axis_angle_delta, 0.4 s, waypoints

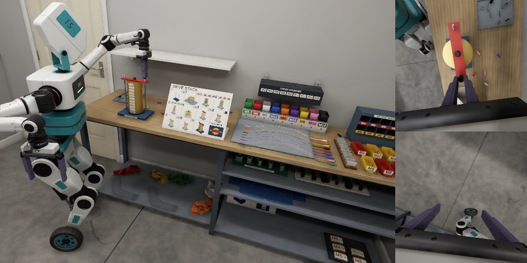R 131 -521 37, 0 0 -100, -99 13 0, 128. L 502 212 302, 0 0 -100, 41 91 0, 17. Base. Camera 623 -1436 750, 14 88 -46, 99 -12 7

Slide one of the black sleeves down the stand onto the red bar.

right position: 0.0 0.0 0.0
left position: 0.0 0.0 -1.3; gripper: 0.8
base: 0.0 0.0 0.0
